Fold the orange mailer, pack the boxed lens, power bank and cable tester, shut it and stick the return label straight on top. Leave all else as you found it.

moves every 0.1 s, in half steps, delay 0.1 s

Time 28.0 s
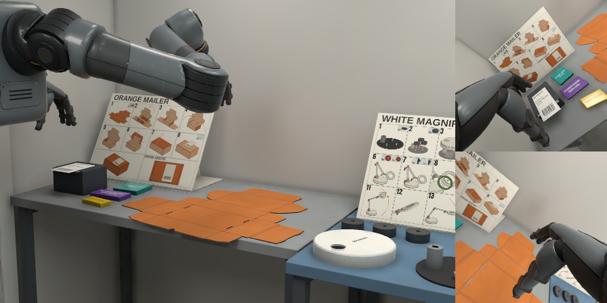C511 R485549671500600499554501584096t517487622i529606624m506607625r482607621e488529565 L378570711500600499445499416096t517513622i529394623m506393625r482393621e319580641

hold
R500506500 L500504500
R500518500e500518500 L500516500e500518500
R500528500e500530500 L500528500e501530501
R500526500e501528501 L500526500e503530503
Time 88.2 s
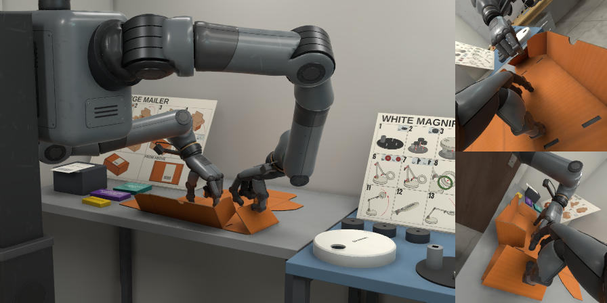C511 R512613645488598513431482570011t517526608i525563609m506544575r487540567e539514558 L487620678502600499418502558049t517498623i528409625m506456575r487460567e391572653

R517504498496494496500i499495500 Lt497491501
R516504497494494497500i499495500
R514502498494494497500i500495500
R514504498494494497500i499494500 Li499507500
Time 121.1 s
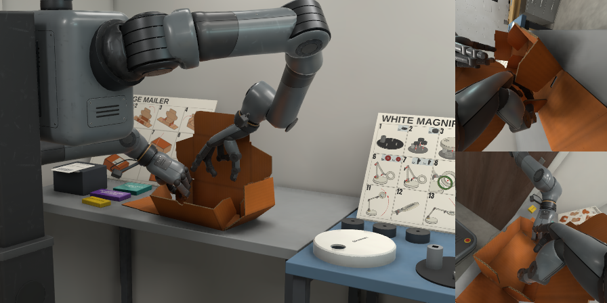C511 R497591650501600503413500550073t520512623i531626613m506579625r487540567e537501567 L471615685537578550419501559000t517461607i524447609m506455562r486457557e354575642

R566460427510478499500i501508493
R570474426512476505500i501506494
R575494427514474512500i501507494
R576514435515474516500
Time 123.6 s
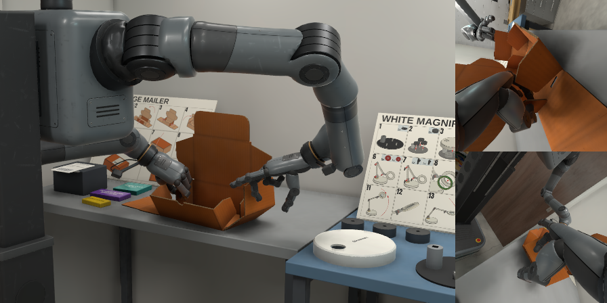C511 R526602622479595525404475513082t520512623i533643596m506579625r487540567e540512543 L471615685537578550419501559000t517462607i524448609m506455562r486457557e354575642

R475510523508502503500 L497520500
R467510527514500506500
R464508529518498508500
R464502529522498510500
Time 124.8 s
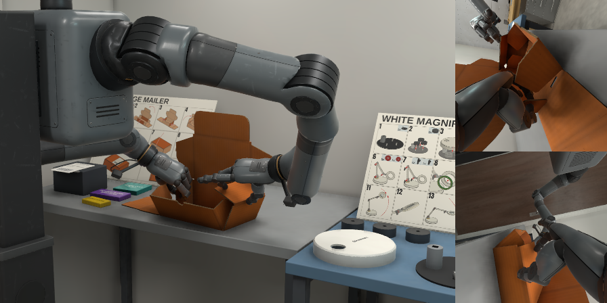C511 R504602638474566570406465499083t520512623i533643596m506581624r487540567e537527536 L471615685537578551419501559000t517462607i524448609m506455562r486457557e354575642

R487508512532486476500t500503501m500496500
R492506512528474477500t500506501m500493500
R498504513525468477500t500507501m500493499
R499504511527476473500m500494499
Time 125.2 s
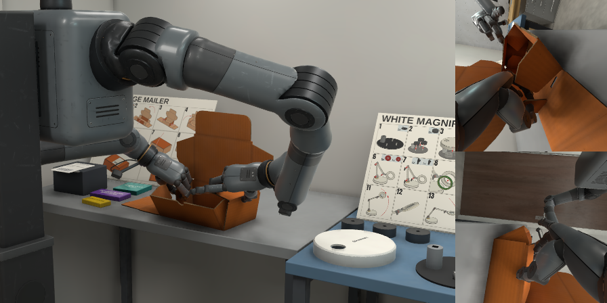C511 R501602640478551583403483484083t522511624i533643596m506578625r487540567e536531534 L471615685537578551419501559000t517462607i524448609m506455562r486457557e354575642

R495504510529486469500t498503501m500498498e500498497
R494504505530494465500 Lt503483491i499514489
R493504504530500468500t495495499m500507501
R490504501518518478500t494493497m500512502
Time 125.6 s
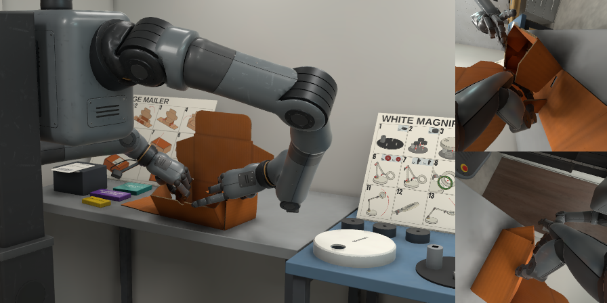C511 R501602641479537590404511473078t525514625i533643596m506573623r487540567e535531532 L471615685537578551419501558000t517462607i524448609m506455562r486457557e354575642

R486506496506536492500t496497497m500512502
R488508492500544497500t499498498m500512502
R486510491499546499500t500502500m500512502 L499520499
R488510492497546500500t500503501
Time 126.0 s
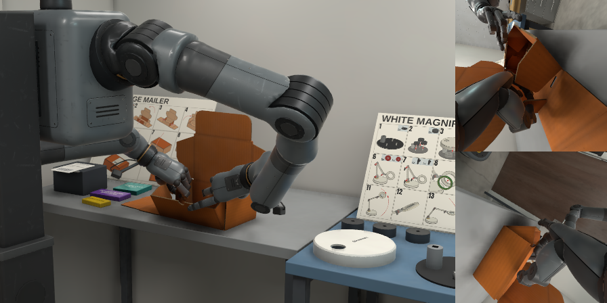C511 R500601640503530595402521496083t520509623i533643596m506575623r487540567e531535521 L470615685537578551419501558000t516462607i524448609m506455562r486457557e354575642

R488512495497546500500m500512502
R490512501494546500500
R497510506489546502500
R506510516480536507500i500499501m500508501
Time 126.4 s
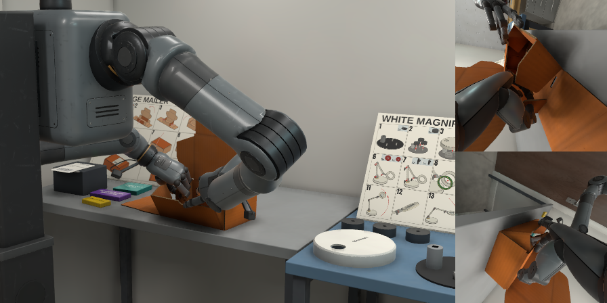C511 R498601638535531588407521529084t520512624i533643596m506580624r487540567e517549508 L470615685537578551419501558000t516462607i524448609m506455562r486457557e354575642

R513510529474524513500i499496505
R515514535467512517500m500505501
R515520532461502519500i499496505m500507502
R519528524458500519500i499496505
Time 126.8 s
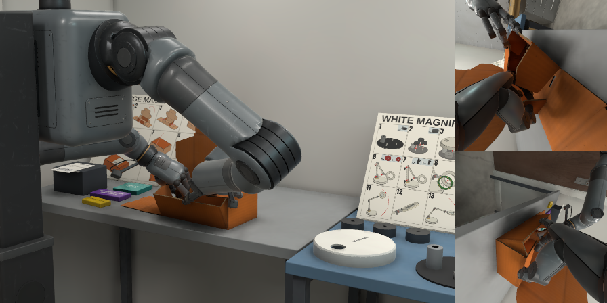C511 R499602641545549575411520540084t520512624i534645593m506581623r487540567e520550515 L470615686537578551419501558000t515462607i524448609m506455562r486457557e354575642

R519536518455502516500t500499500i500497504m500506502e554446581
R521540511451504514500i500499501
R524542505450506513500i500501500
R526544499463506507500t500500501i500501498 Lt506483490
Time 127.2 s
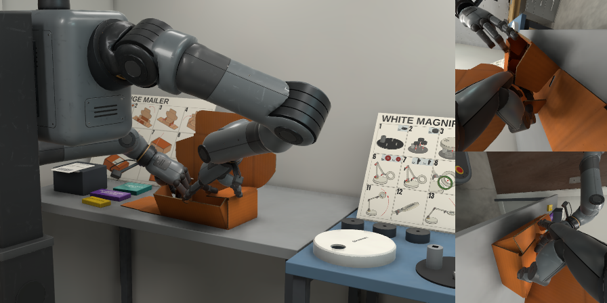C511 R498603645534573559407517532081t520511624i533641598m506576620r487540567e534535532 L470615686537578551419501558000t515462607i524448609m506455562r486457557e354575642

Rt500504501
Rt500506501m500505504
Rt500506501
Rt500504501i500501500
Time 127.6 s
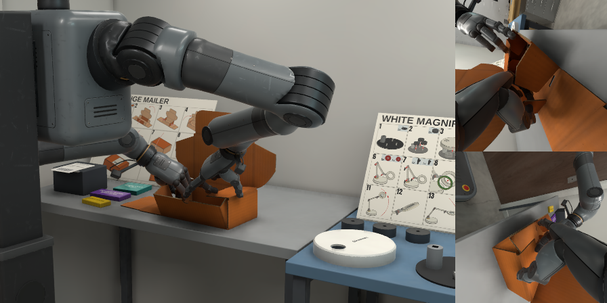C511 R498603645530581551406517530082t520511625i533642597m506577618r487540567e536531537 L470615686537578551419501558000t515462607i524448609m506455562r486457557e354575642

R520542493489506497500t500502501
R515534492489510499500
R509524492490512501500
R505516493490512501500t500500497
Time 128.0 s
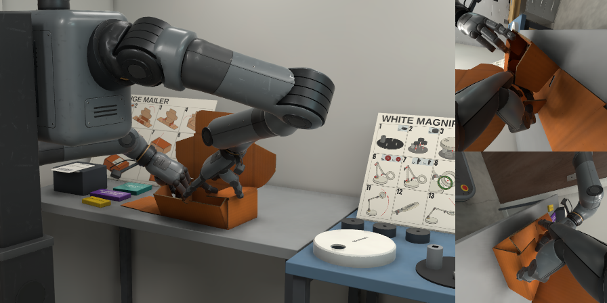C511 R498603645531581549407516533083t520510626i533643596m506577617r487540567e536532536 L470615686537578551419501558000t515462607i524448609m506455562r486457557e354575642

R499508493493512501500
R495502494494512503500i500500499
R493498498496512504500
R496500501i500500499
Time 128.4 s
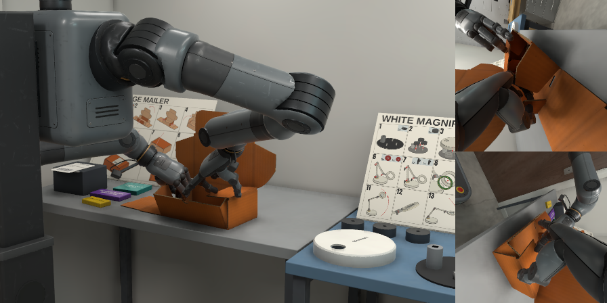C511 R497602644533583544410515540083t520511623i533643597m506577621r487540567e535534535 L470616686537578551419501558000t515462607i524448608m506455562r486457557e354575642

Ri500500501
Ri500500501
R503502503
Ri500501499 L501502501500500500500
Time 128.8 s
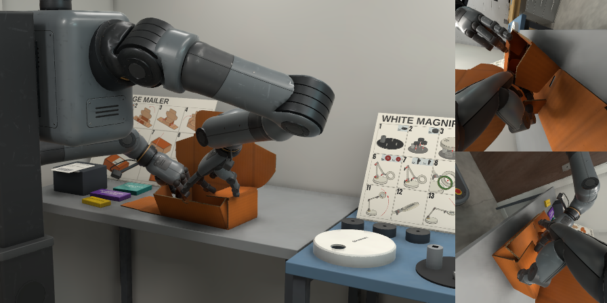C511 R496601643534584543411514543085t520510623i533643596m506580622r487540567e535535535 L470616686537578551419501558000t515462607i524448608m506455562r486457557e354575642

Ri500503496
hold
hold
hold
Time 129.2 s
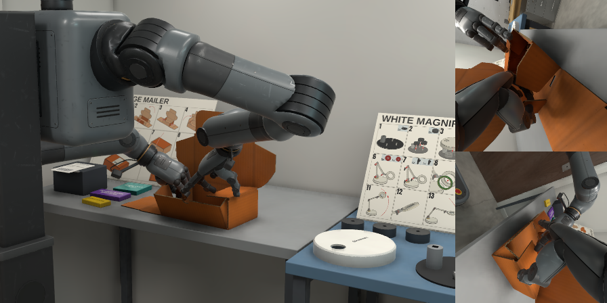C511 R497601644534584542411514543085t520510623i534644595m506580622r487540567e535534535 L470615686537578551419501558000t515462607i524448609m506455562r486457557e353575642

R499504499
Lt507483490
R499504499500500500500
hold
hold
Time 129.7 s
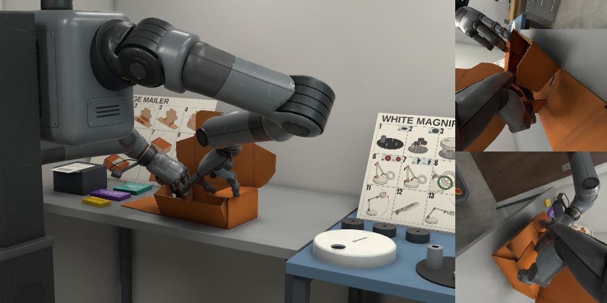C511 R496602643534584543411514543085t520510623i534645595m506580622r487540567e535535535 L470615686537578551419501558000t516462607i524448609m506455562r486457557e353575642

Rt499492500m500494502
Rt499493501
R501504499t499493501
R504506499
hold
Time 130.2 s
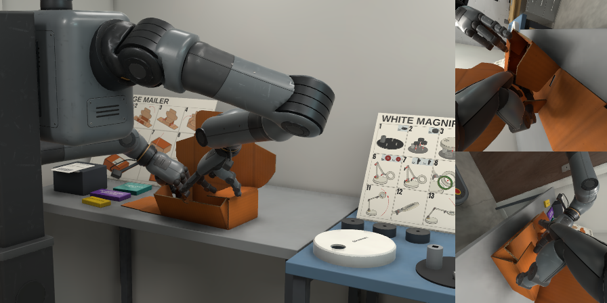C511 R496601644533584543411514543090t519503623i534645595m506576623r487540567e535535535 L470615686537578551419501558000t516462607i524448609m506455562r486457557e353575642

hold
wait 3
R510506502501480499500
R514506506504462499500
R517504509506456497500
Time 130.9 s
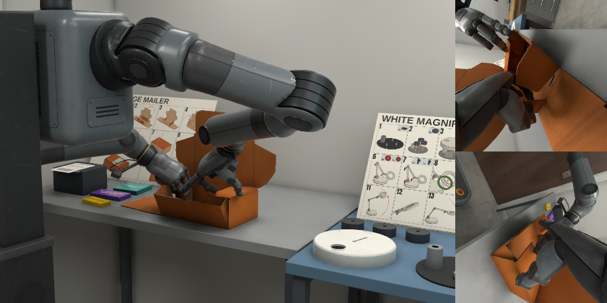C511 R496602644529583548407513533091t518502624i534645595m506574623r487540567e536532535 L470615686537578551419501558000t516462607i524448609m506455562r486457557e353575642

R517504509506454497500
R517504509509454498500
R514504509511456498500
R511504509516458499500
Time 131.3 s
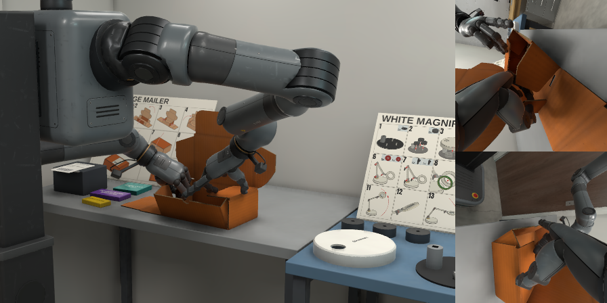C511 R498602646511579560401513500091t518502624i534645595m506574623r487540567e538523541 L470615686537578551419501558000t516462607i524448609m506455562r486457557e353575642

R511504509521458500500
R507506507527462500500m500499501
R505508506531468502500m500498501
R506510503535476506500t500502500m500497501
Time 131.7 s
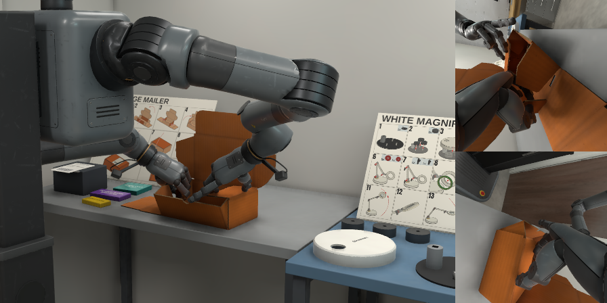C511 R499602648490567574405516473091t518501624i534645595m506573624r487540567e538527541 L470615686537578551419501558000t516462607i524448609m506455562r486457557e353575642

R504512502539482508500t501502500m500497501
R503512500544488507500t501502500m500497501
R500510497544492507500t501502500m500497501e468566462
R501508499528498504500m500497500e475550472
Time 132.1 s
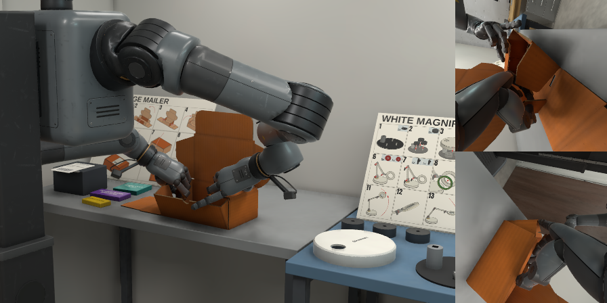C511 R499603648477540589408520467088t518502623i534645595m506570625r487540567e534537536 L470615686537578551419501558000t516462607i524448609m506455562r486457557e353575642

R501504499m500497500e488520489
Rt501502500i500503496
Rm500497501
Ri500497504 Lt507482489
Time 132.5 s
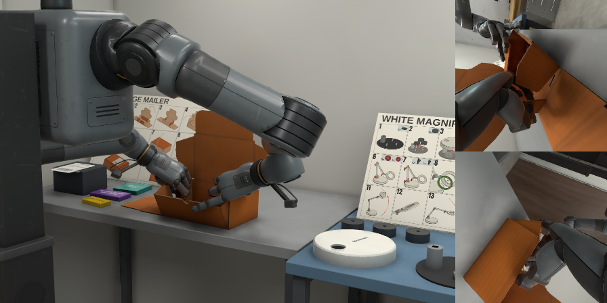C511 R499603648476532592407521469087t518503623i534646593m506567626r487540567e531543532 L470615686537578551419501558000t516462607i524448609m506455562r486457557e353575642

Ri499492510
Ri499493509
R501502501i499491510
Rt501503500i499491509
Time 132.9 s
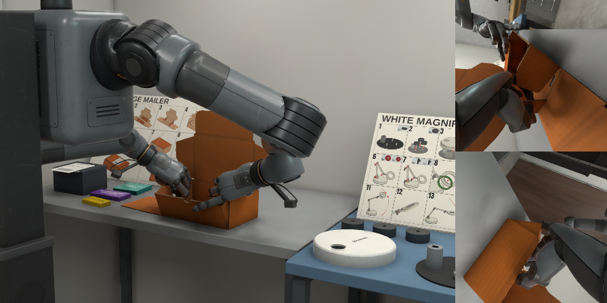C511 R499603648476532592407521469083t518503623i533640600m506565626r487540567e531543532 L470615686537578551419501558000t516462607i524448609m506455562r486457557e353575642

Rt501500501i499491509
Rt500497500i499490508
Rt500493500i499490508
hold
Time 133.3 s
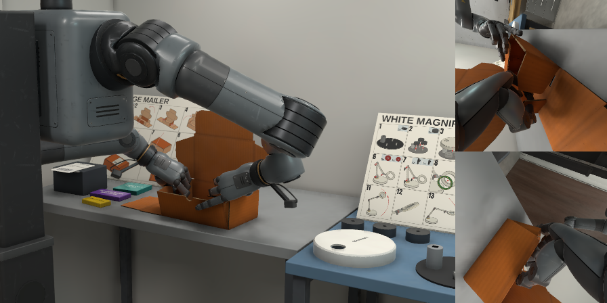C511 R499603648477533592407521469077t518502624i531627612m506564626r487540567e531543532 L470615686537578551419501558000t516462607i524448609m506455562r486457557e353575642

Rt501501500i499492505
Ri499489506
Rt501505500i499489506
Rt501506500i499489505
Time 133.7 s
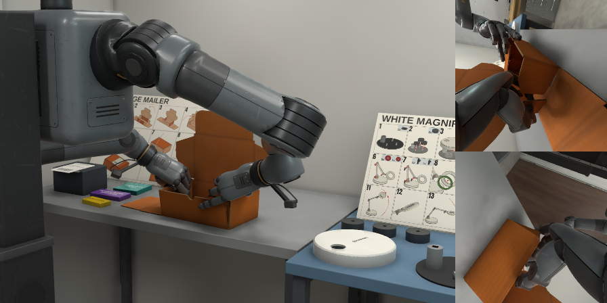C511 R499603648477532592407521469075t518500623i530618618m506564626r487540567e531544532 L470615686537578551419501558000t516462607i524448609m506455562r486457557e353575642

Rt501506501i499493504
Rt501506501i500497501
Ri500501500
Rt501502501i501505498
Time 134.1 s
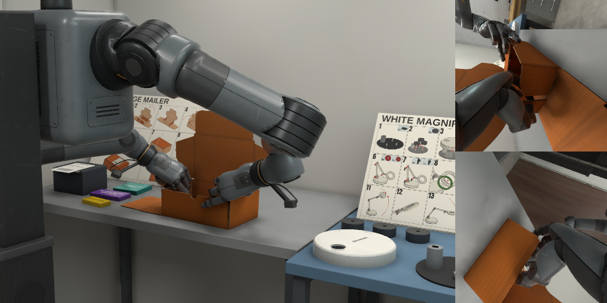C511 R499603648477532592408522469068t518504624i530613620m506564626r487540567e531544532 L470615686537578551419501558000t516462607i524448609m506455562r486457557e353575642

R500502500497500497500t501500501
R499502501489502491500t501497500i500503498e506490503
R499500501482506486500t501496499e508484500
R497500500481514488500
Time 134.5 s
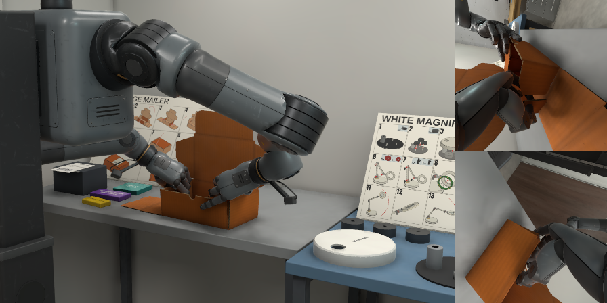C511 R499603648479538590408524468071t518503624i530617618m506564626r487540567e531542532 L470615686537578551419501558000t516462607i524448609m506455562r486457557e353575642

R496500498482522489500t501499499
R494500497483524491500i500502499
R494498497483524493500
R496498498485522495500t500501500
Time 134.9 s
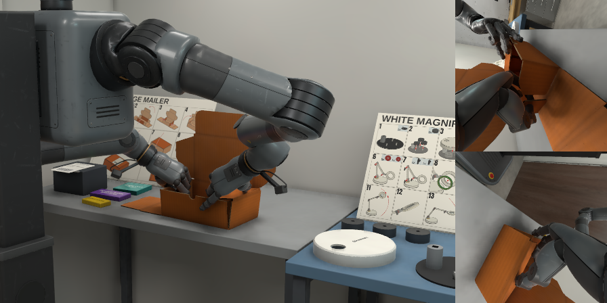C511 R498604647497552585406529479073t519501623i530617619m506564626r487540567e534535532 L470615686537578551419501558000t516462607i524448609m506455562r486457557e353575642

R497498500490514498500i500502499
Ri500502499
Ri500502499 Lt508482489i499515489
Ri500502499 L500500500500500500500
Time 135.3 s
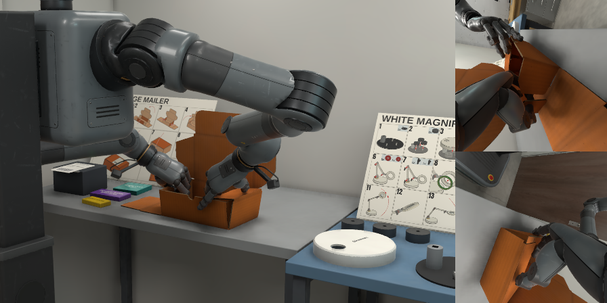C511 R498604647505557582405529485074t519502623i531620617m506564626r487540567e535532533 L470615686537578551419501558000t516462607i524448609m506455562r486457557e353575642

Ri500502499
hold
hold
R500500500i500499500
